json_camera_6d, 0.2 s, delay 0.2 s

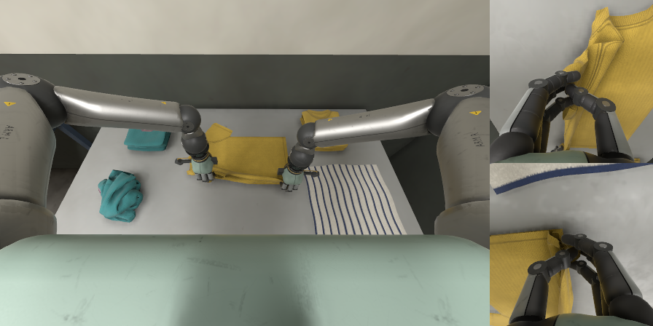R 182 91 769, 0 49 87, -3 87 -49, 0, tips 0 1 140, 23 -5 142, 0 15 149, -23 -4 142. L -154 48 741, -1 50 87, 1 -87 50, 0, tips 0 -1 140, 23 4 141, 0 -15 148, -23 3 142. Base. Head 0 60. Camera 1548, 0 -49 -87
{"right": {"position": [0.182, 0.091, 0.769], "rotation": [1.000, 0.022, -0.016, -0.027, 0.869, -0.495], "gripper": 0.000, "thumb": [0.000, 0.001, 0.140], "index": [0.023, -0.005, 0.142], "middle": [0.000, 0.015, 0.149], "ring": [-0.023, -0.004, 0.142]}, "left": {"position": [-0.154, 0.048, 0.741], "rotation": [-1.000, -0.016, 0.002, 0.015, -0.869, 0.495], "gripper": 0.000, "thumb": [0.000, -0.001, 0.140], "index": [0.023, 0.004, 0.141], "middle": [0.000, -0.015, 0.148], "ring": [-0.023, 0.003, 0.142]}, "base": [0.000, 0.000, 0.000], "head": [0.001, 1.050]}

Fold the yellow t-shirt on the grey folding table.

{"right": {"position": [0.184, 0.100, 0.763], "rotation": [1.000, 0.021, -0.016, -0.027, 0.869, -0.494], "gripper": 0.000, "thumb": [0.000, 0.014, 0.132], "index": [0.023, -0.004, 0.141], "middle": [0.000, -0.006, 0.141], "ring": [-0.023, -0.005, 0.141]}, "left": {"position": [-0.153, 0.094, 0.716], "rotation": [-1.000, -0.015, 0.003, 0.015, -0.869, 0.495], "gripper": 0.000, "thumb": [0.000, -0.013, 0.132], "index": [0.023, 0.004, 0.141], "middle": [0.000, 0.005, 0.141], "ring": [-0.023, 0.004, 0.141]}, "base": [0.000, 0.000, 0.000], "head": [0.002, 1.047]}
